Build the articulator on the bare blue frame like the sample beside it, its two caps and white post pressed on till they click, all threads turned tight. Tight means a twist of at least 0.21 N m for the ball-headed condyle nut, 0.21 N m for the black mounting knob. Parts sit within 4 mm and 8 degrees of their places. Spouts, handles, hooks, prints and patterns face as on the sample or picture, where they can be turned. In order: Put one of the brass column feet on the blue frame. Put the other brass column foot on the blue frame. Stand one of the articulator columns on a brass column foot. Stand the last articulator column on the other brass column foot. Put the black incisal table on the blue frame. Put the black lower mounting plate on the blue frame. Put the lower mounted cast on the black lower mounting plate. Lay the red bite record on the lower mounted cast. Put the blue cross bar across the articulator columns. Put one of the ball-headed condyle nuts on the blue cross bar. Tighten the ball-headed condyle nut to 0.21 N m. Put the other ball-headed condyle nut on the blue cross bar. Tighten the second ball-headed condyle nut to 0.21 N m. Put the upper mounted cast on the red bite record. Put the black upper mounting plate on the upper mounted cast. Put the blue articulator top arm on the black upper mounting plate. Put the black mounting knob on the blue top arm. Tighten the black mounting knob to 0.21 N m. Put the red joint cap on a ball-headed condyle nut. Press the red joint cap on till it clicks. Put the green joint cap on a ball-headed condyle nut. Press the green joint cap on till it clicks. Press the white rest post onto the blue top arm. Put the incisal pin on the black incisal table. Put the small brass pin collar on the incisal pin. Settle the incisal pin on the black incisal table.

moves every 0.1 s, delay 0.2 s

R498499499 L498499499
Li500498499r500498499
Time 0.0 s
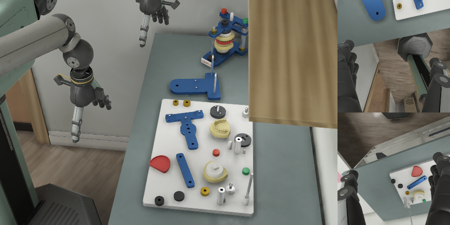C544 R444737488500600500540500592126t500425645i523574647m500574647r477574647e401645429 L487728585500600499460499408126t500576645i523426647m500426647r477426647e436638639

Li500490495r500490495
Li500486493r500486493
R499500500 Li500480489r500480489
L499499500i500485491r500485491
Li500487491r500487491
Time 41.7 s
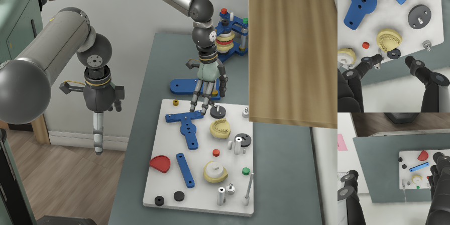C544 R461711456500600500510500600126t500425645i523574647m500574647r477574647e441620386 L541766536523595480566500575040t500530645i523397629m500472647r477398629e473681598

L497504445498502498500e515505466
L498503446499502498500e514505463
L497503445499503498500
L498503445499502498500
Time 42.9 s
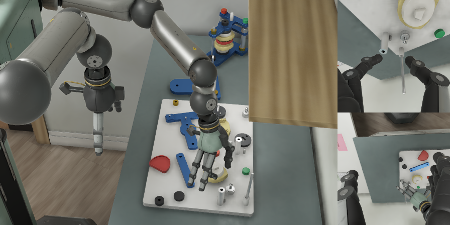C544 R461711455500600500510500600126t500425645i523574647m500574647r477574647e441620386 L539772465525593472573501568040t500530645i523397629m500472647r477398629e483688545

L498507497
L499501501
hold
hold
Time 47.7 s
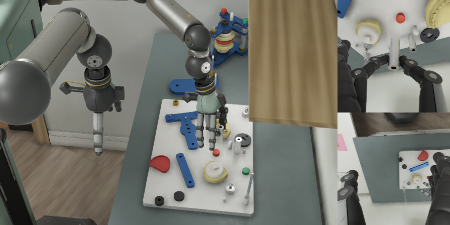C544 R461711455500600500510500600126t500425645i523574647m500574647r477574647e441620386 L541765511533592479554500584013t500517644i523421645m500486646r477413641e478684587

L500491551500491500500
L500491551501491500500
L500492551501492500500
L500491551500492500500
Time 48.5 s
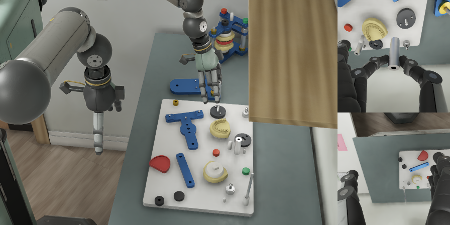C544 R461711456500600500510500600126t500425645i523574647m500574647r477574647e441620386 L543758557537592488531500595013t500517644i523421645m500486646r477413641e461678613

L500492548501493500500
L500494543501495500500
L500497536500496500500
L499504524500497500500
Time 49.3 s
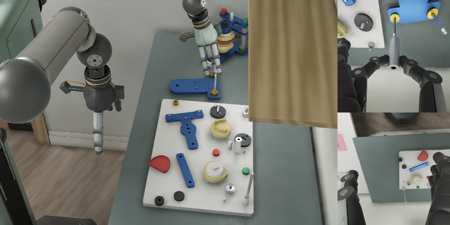C544 R461711456500600500510500600126t500425645i523574647m500574647r477574647e441620386 L544758585538592493519500598013t500517644i523421645m500486646r477413641e451677623

hold
L499499499
hold
L499500499499500500500
L499502500498500500500
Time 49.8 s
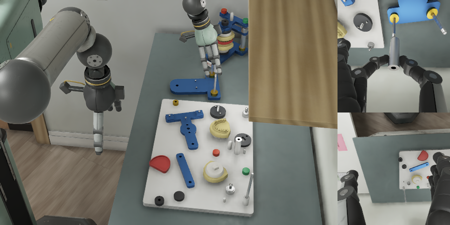C544 R461711456500600500510500600126t500425645i523574647m500574647r477574647e441620386 L544758585538592493519500598013t500517644i523421645m500486646r477413641e451677623

L499502500498500500500
L499500499
hold
hold
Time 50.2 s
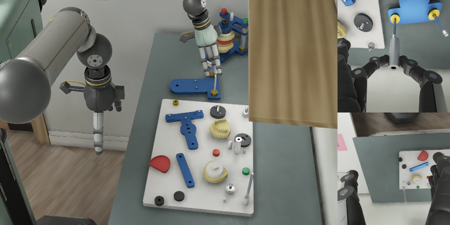C544 R461711456500600500510500600126t500425645i523574647m500574647r477574647e441620386 L544759585538592491519502598013t500517644i523421645m500486646r477413641e451677623

hold
hold
L499498497
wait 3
L499501499
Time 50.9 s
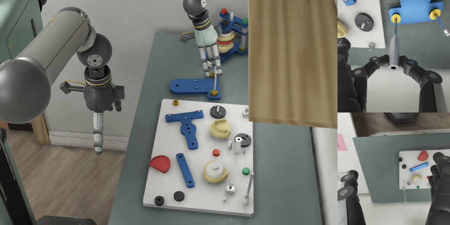C544 R461711456500600500510500600126t500425645i523574647m500574647r477574647e441620386 L544759585538592491519502598013t500517644i523421645m500486646r477413641e451677623

L499502499
L498503499
L498502499
L499502499
L499501499
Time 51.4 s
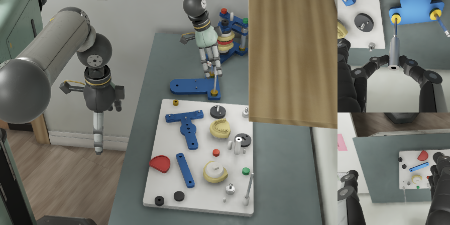C544 R461711456500600500510500600126t500425645i523574647m500574647r477574647e441620386 L544760585538592491519502598013t500517644i523421645m500486646r477413641e451678623

hold
hold
hold
L499502499
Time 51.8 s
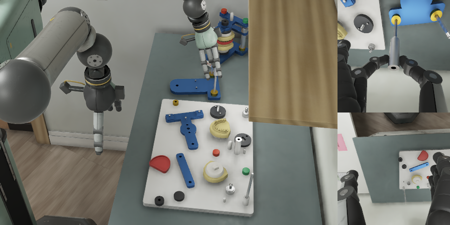C544 R461711456500600500510500600126t500425645i523574647m500574647r477574647e441620386 L544761585538592491519502598013t500517644i523421645m500486646r477413641e451678623

L498506499
L498507499
L499505499
L499502499
hold
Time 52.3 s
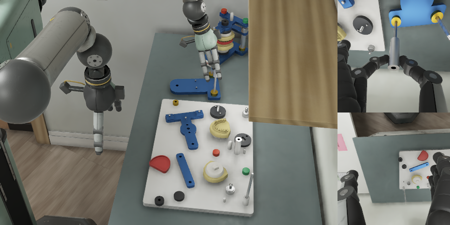C544 R461711456500600500510500600126t500425645i523574647m500574647r477574647e441620386 L544764585538592491519502598013t500517644i523421645m500486646r477413641e451679622

hold
L498503499
L498508499
L499514499
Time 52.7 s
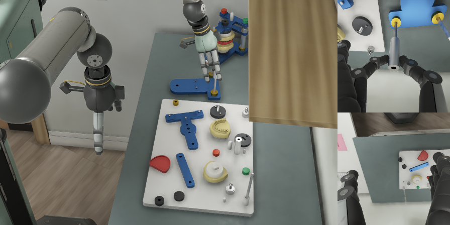C544 R461711456500600500510500600126t500425645i523574647m500574647r477574647e441620386 L544764585538592491519502598013t500517644i523421645m500486646r477413641e451680622

L499518499
L499522499
L498523499e504507495
L498521499
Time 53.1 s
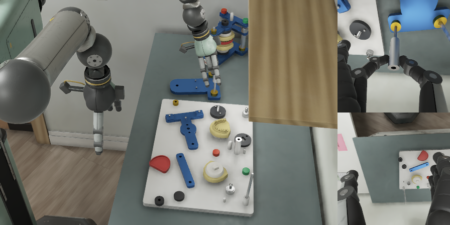C544 R461711456500600500510500600126t500425645i523574647m500574647r477574647e441620386 L544772585538592491519502598013t500517644i523421645m500486646r477413641e452683621

L499517500
L499513499
L499509499
hold
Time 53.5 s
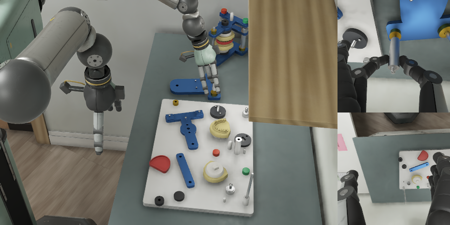C544 R461711456500600500510500600126t500425645i523574647m500574647r477574647e441620386 L544781585538592491519502598013t500517644i523421645m500486646r477413641e453686619

L498500499
hold
hold
Lt500492497m500512495
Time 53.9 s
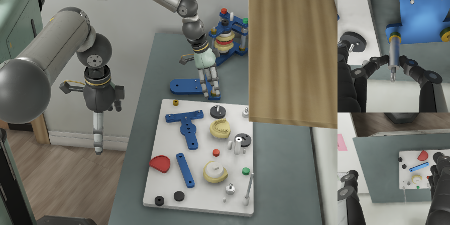C544 R461711456500600500510500600126t500425645i523574647m500574647r477574647e441620386 L544783584538592491519502598013t500517644i523421645m500486646r477413641e453686619

L498499500500499500500t500501500m500501500r500499500
L498499500500500500500m500499500
L499499499
Lt500501500m500500499
Lm500499500r500501501
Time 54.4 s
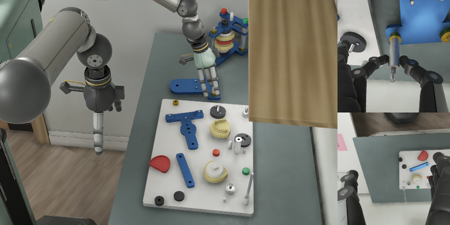C544 R461711456500600500510500600126t500425645i523574647m500574647r477574647e441620386 L544783585538592491519502598017t500518644i523421645m500484647r477413641e453686619

Lt500505500i500498499m500495500r500501501
Lt500509500i500488493m500491500r500493495
Lt500507500i500484490m500493500
Lt500503500i500484489m500496500r500488491
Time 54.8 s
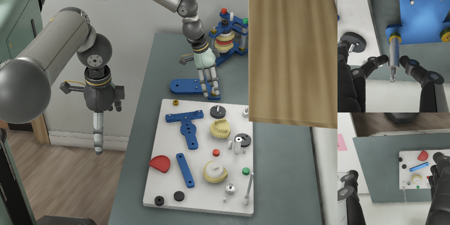C544 R461711456500600500510500600126t500425645i523574647m500574647r477574647e441620386 L544783585538592491519502598025t500522645i523418643m500480646r477411640e453686619

L499497499i500488491
L499491499i500492494
L499483500i500495496
L499472499i500497498r500496496
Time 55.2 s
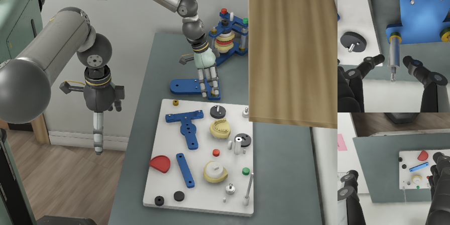C544 R461711456500600500510500600126t500425645i523574647m500574647r477574647e441620386 L544781584538592491519502598032t500526645i523401632m500476646r477401633e453686619

L499463496
L501459485i500499499r500496497
L504461473
L507473458e522492483
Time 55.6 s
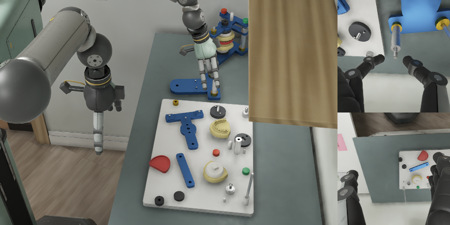C544 R461711456500600500510500600126t500425645i523574647m500574647r477574647e441620386 L544767582538592490519502598032t500526645i523398629m500476646r477400632e452681621

L509487449i500497497r500499499
L510499445i500497498
L510506446
L508510447501500500500
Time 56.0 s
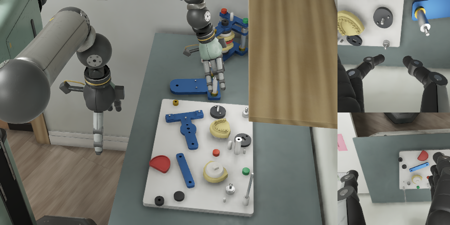C544 R461711455500600500510500600126t500425645i523574647m500574647r477574647e441620386 L548761562538592490519502598032t500526645i523400631m500476646r477397629e462680612

L508511447
L508511447i500499499
L509511447501500500500e524506455
L509511447e522505452
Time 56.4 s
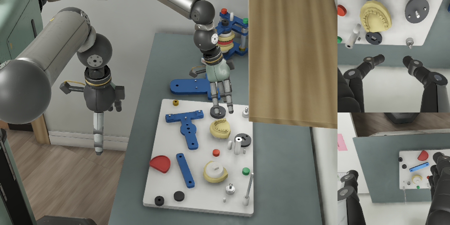C544 R461711456500600500510500600126t500425645i523574647m500574647r477574647e441620386 L552766539537592491519502598032t500526645i523398629m500476646r477397629e473684596

L509510448e518506452
L507512455
L506512463
L503512477
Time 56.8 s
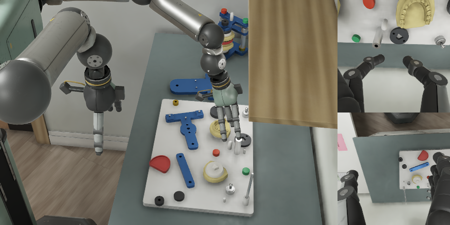C544 R461711455500600500510500600126t500425645i523574647m500574647r477574647e441620386 L556771517537593492519501598032t500526645i523397629m500476646r477397629e481686576

L500512489
L499508497
hold
hold
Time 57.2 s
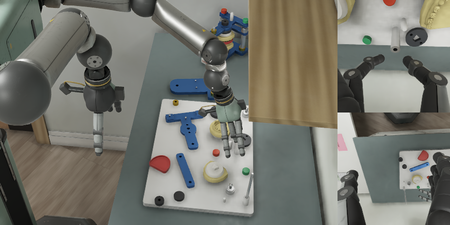C544 R461711455500600500510500600126t500425645i523574647m500574647r477574647e441620386 L557777510537593492519501598032t500526645i523397629m500476646r477397629e482689569

hold
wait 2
L499499501
L499499502
hold
